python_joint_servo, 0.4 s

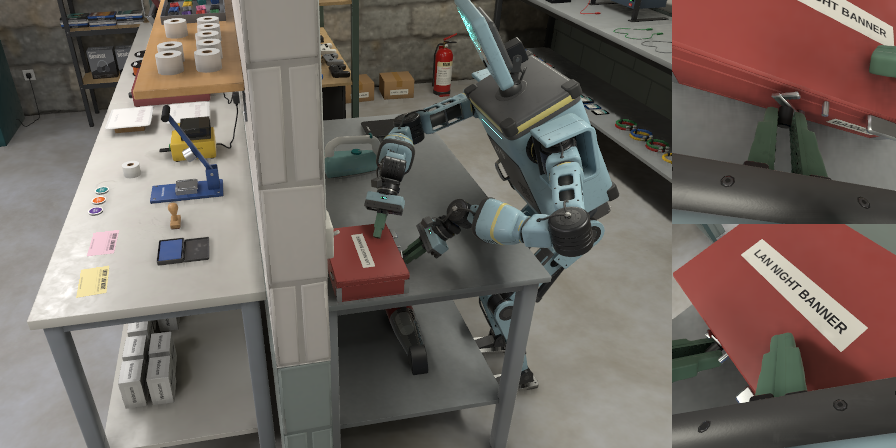R joints 107 -6 -84 65 64 -46 15, 596 223 86, 37 62 -69, 86 -50 1, 0. L joints 100 72 -90 128 31 -52 82, 523 295 44, 71 -13 -69, 1 -98 20, 14. Torso joints 369. Base. Camera 956 1685 1074, -13 -83 -53, -98 17 -2
right.servo_j([1.863, -0.107, -1.462, 1.143, 1.111, -0.810, 0.264])
right.gripper.move(0.000)
left.servo_j([1.737, 1.263, -1.572, 2.242, 0.536, -0.908, 1.434])
left.gripper.move(0.014)
torso.move(0.369)
base.move(0.000, 0.000, 0.000)

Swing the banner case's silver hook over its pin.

right.servo_j([1.857, -0.113, -1.468, 1.123, 1.122, -0.815, 0.250])
left.servo_j([1.781, 1.149, -1.595, 2.273, 0.501, -1.150, 1.402])
left.gripper.move(0.011)
